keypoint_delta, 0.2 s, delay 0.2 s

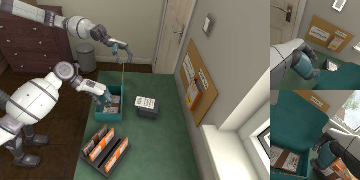R -124 676 558, 22 97 -3, 95 -22 -20, 31, tips 21 32 153, 30 83 154, 5 83 154. L -27 617 857, 28 57 -77, -94 0 -34, 31, tips 22 -32 153, 30 -83 154, 6 -83 155. Base. Camera 1570, 5 71 70, 100 -7 0

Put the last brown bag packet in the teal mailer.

R500490406490499503483504480t500500500i500501501 L500500500t500501500m500501500 B500500500
